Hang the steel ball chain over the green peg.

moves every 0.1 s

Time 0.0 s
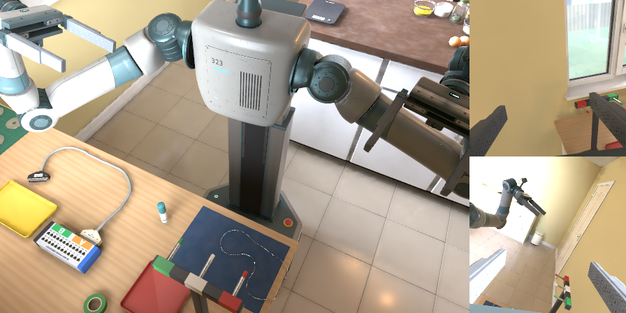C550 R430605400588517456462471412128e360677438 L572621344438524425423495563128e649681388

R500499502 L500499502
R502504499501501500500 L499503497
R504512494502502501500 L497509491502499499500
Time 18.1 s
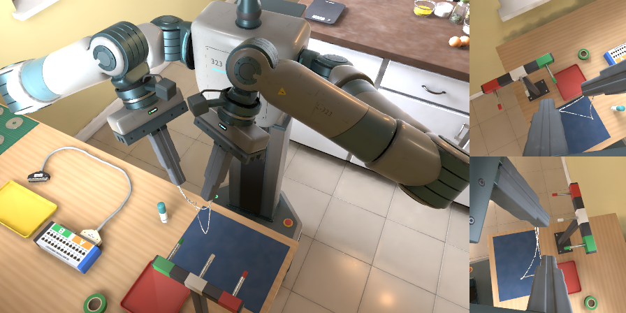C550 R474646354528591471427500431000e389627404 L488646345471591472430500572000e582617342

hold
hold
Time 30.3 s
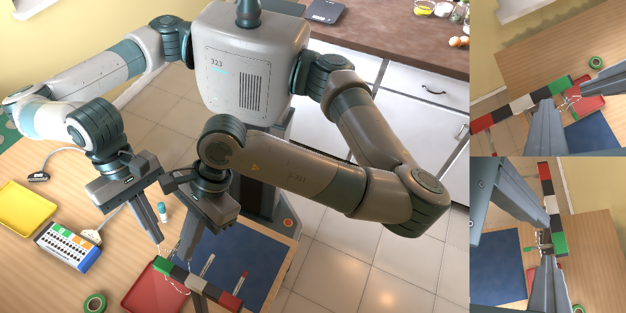C550 R463668334528591471427500431000e386643403 L476668326471591472430500572000e576632337

hold
R500499501500500500520 L500499501500500500520
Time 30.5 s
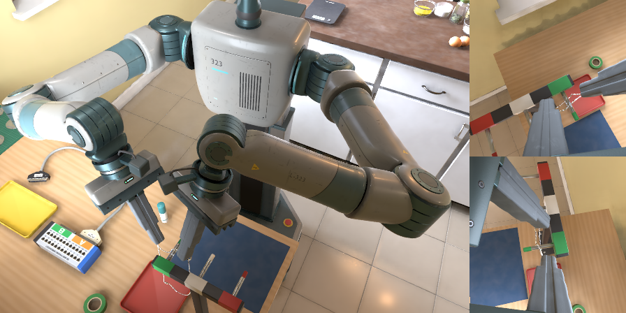C550 R463668334528591471427500431000e386643403 L476668326471591472430500572000e576632337

hold
hold
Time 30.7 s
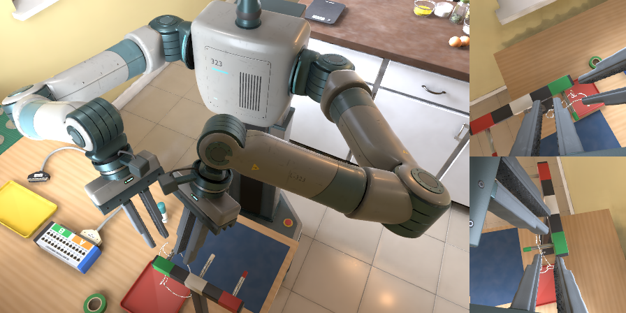C550 R463668334528591471427500431020e386643403 L476668326471591472430500572020e576632337

hold
R499496504 L502496502
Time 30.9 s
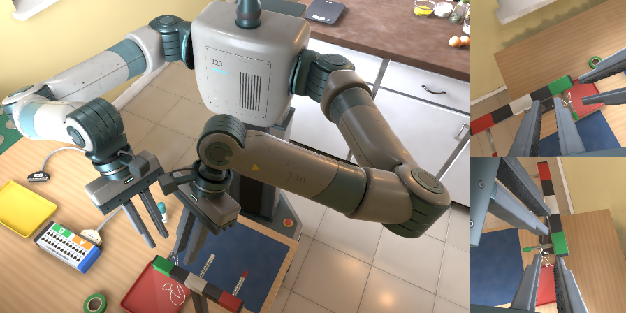C550 R463668334528592471427500431020e386643403 L476668325471591472430500572020e576632337

R497489508 L506489504
R493480516500500500515 L512480507500501500515
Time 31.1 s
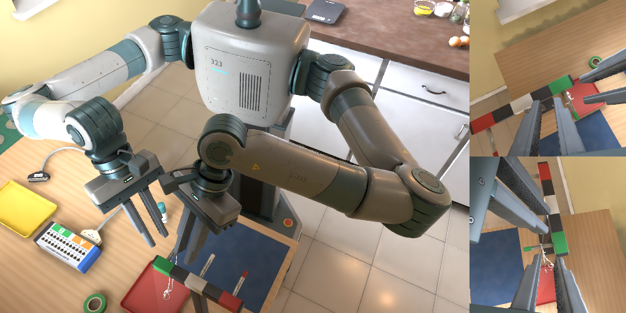C550 R462667335528592471427500431020e385642404 L477667326471591472430500572020e577631337

R490472528 L521472513
R486468540500500500524 L529468519500500500537
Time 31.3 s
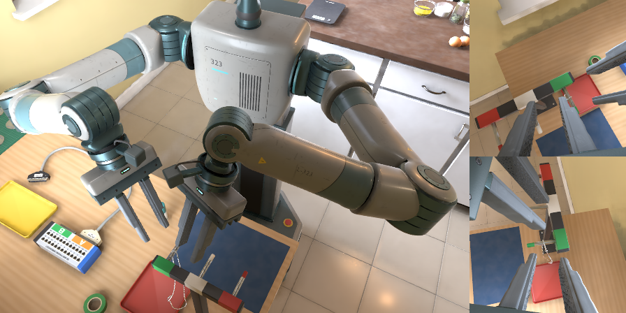C550 R461663338528592471427500431035e384640405 L480663327471591472431500572035e579629338

R484468550 L536468525
R483471554500500500513 L538471527500500500512
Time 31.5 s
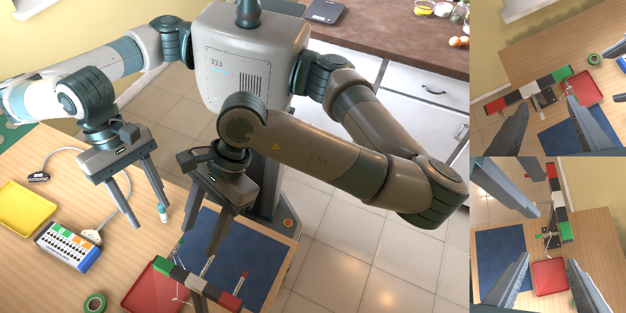C550 R459658345528591470427500431058e380638409 L485658330471591472431500572059e583627339

R484477551 L536477527
R486482544501500500505 L530483523500500500506
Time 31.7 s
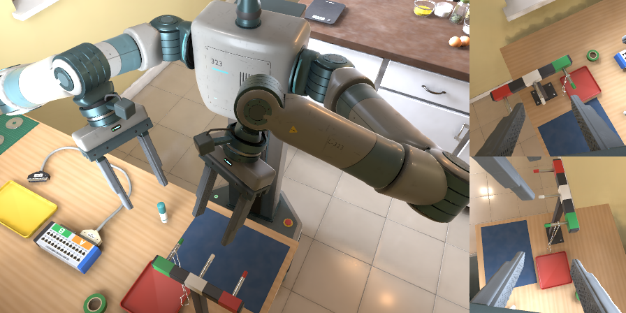C550 R456653354528591470427500431072e376635413 L492653335470591471431500572071e588625341

R490488535 L523488518
R493492525 L517492513
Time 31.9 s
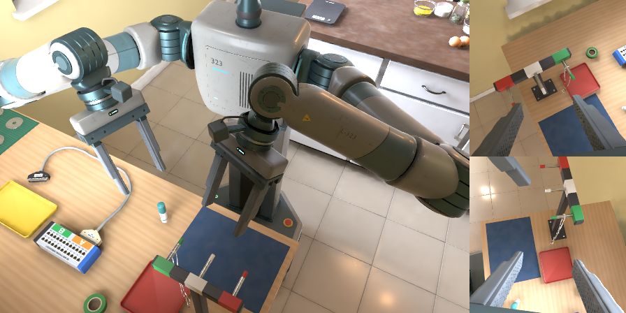C550 R454651360528591470427500431077e373634416 L496651338470591471431500572077e592624342

R496496515
hold
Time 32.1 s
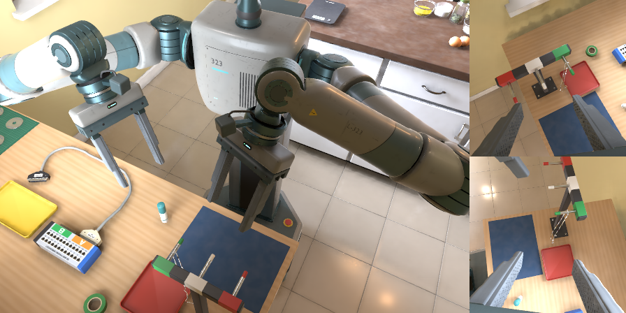C550 R453650363528591471427500431077e372634418 L498650339470591471431500572077e593623343

hold
R500499502
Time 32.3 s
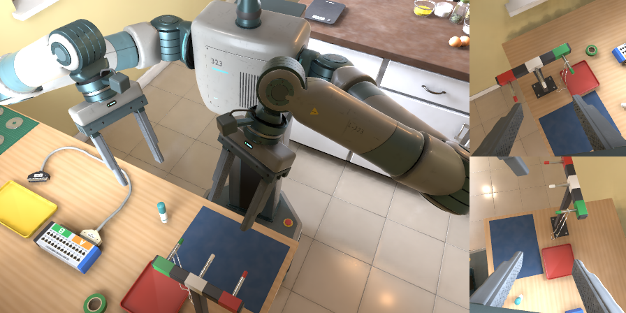C550 R453650364528591471427500431077e372634418 L498650339471591471431500572077e593623343

hold
hold
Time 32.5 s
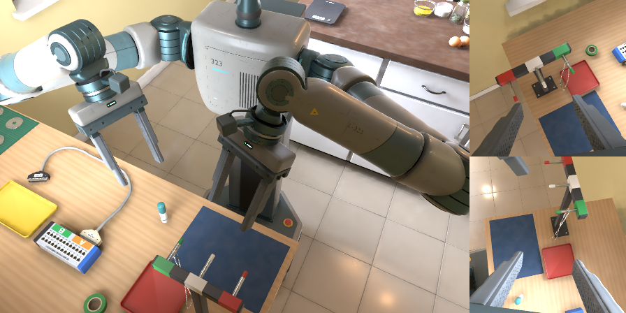C550 R453650363528592471427500431077e372634418 L498650339471591471431500572077e593623343

hold
hold
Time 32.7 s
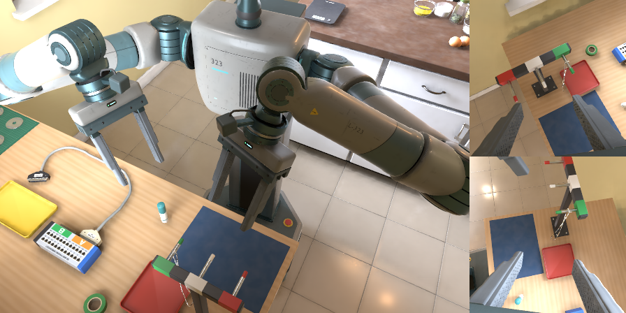C550 R453650364528592471427500431077e372634418 L498650339471591471431500572077e593623343

hold
R501499502
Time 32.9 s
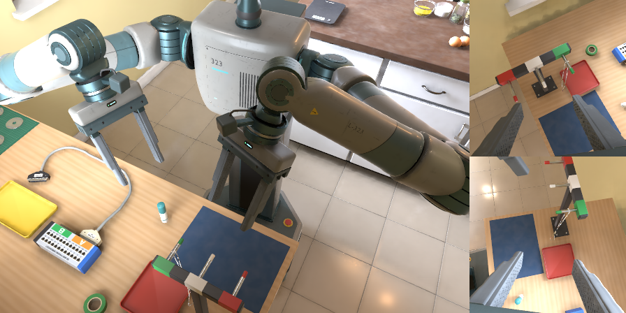C550 R453650364528592471427500431077e372633418 L498650339471591471431500572077e593623343

hold
hold
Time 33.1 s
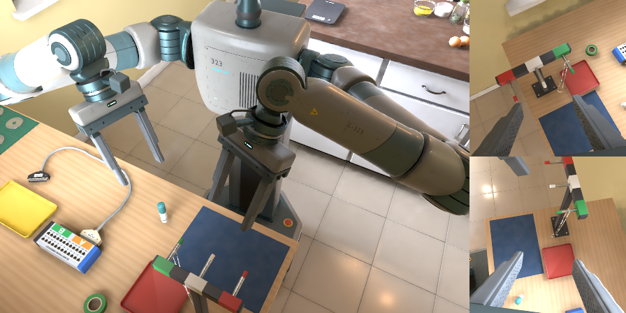C550 R453650364528592471427500431077e372633418 L498650339471591471431500572077e593623343

hold
hold
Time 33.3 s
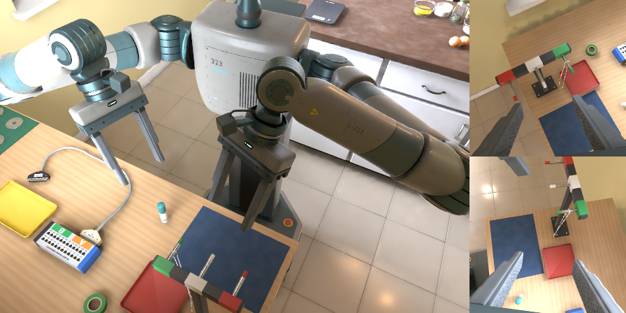C550 R453650364528592471427500431077e372633418 L498650339471591471431500572077e593623343

hold
hold
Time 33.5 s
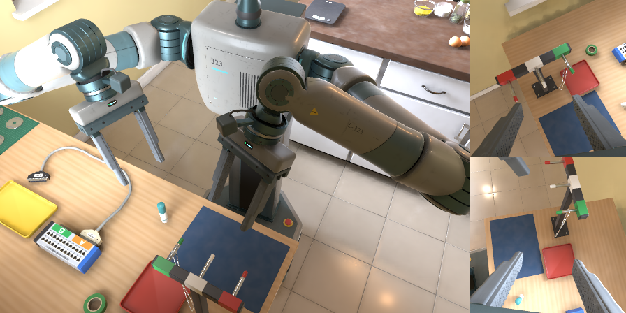C550 R453650364528592471427500431077e372633418 L498650339471591471431500572077e593623343

hold
hold
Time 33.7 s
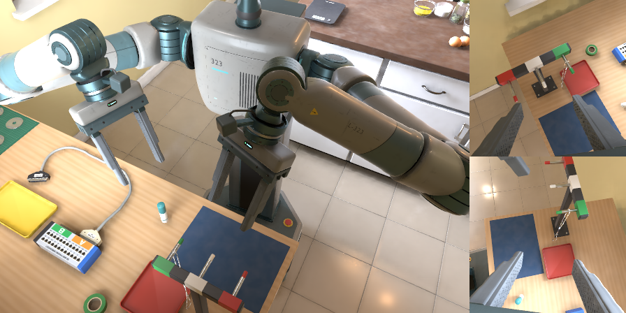C550 R453650364528592471427500431077e372633418 L498650339471591471431500572077e593623343

hold
hold
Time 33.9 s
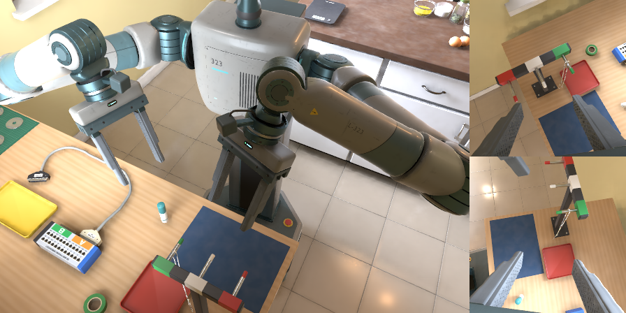C550 R453650364528592471427500431077e372633418 L498650339471591471431500572077e593623343

hold
hold
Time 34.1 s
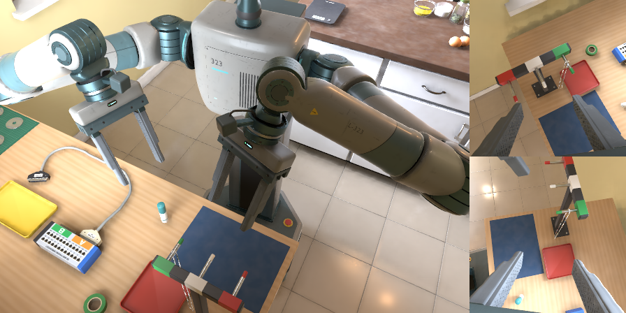C550 R453650364528592471427500431077e372633418 L498650339471591471431500572077e593623343

hold
hold
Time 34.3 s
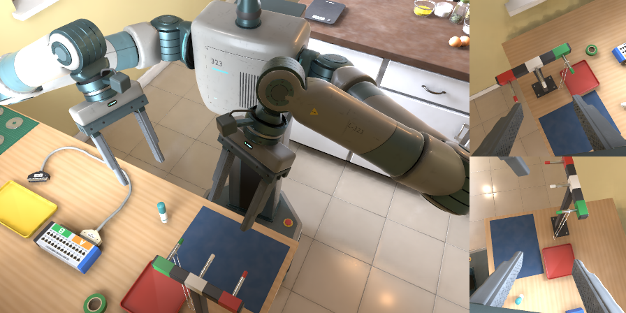C550 R453650364528592471427500431077e372633418 L498650339471591471431500572077e593623343

hold
hold
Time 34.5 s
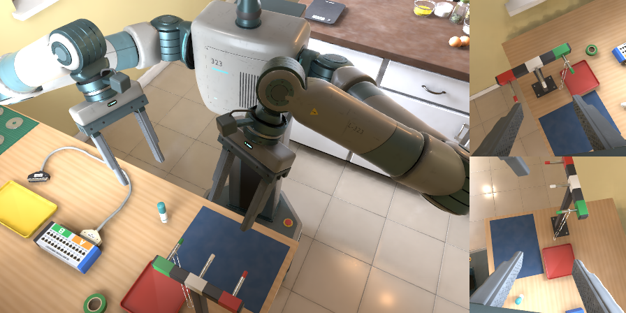C550 R453650364528592471427500431077e372633418 L498650339471591471431500572077e593623343

hold
hold
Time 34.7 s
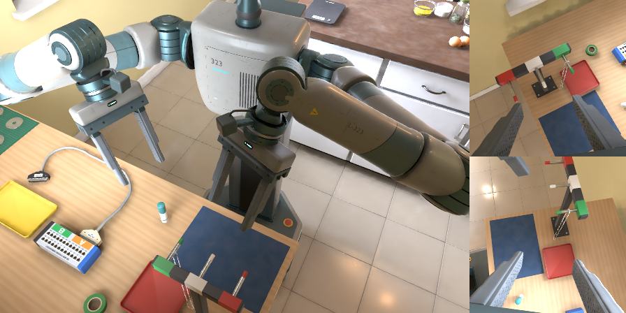C550 R453650364528592471427500431077e372633418 L498650339471591471431500572077e593623343

hold
hold
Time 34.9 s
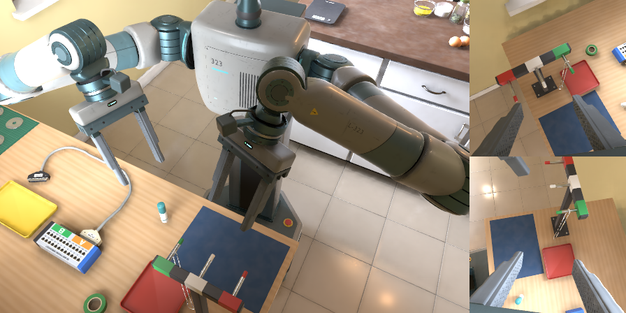C550 R453650364528592471427500431077e372633418 L498650339471591471431500572077e593623343

hold
hold
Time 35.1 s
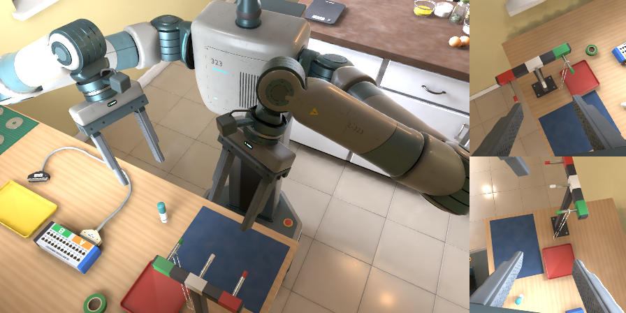C550 R453650364528592471427500431077e372633418 L498650339471591471431500572077e593623343

hold
hold
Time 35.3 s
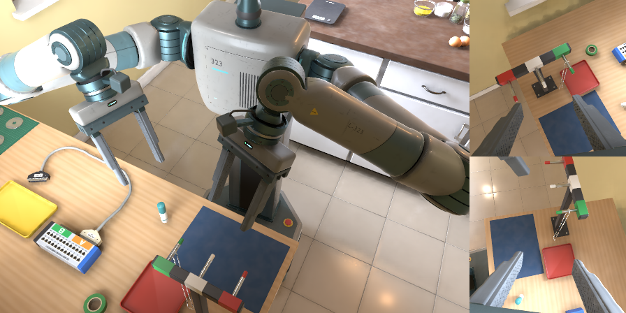C550 R453650364528592471427500431077e372633418 L498650339471591471431500572077e593623343

hold
hold
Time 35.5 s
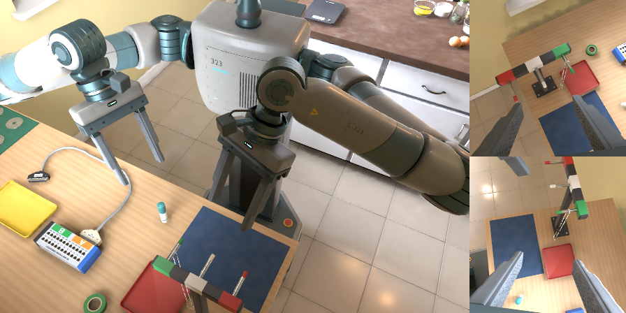C550 R453650364528592471427500431077e372633418 L498650339471591471431500572077e593623343

hold
hold
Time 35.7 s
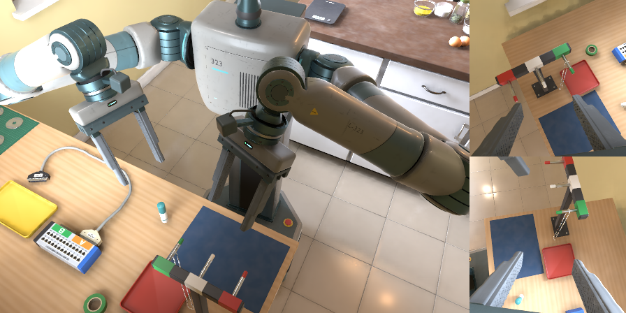C550 R453650364528592471427500431077e372633418 L498650339471591471431500572077e593623343

hold
hold
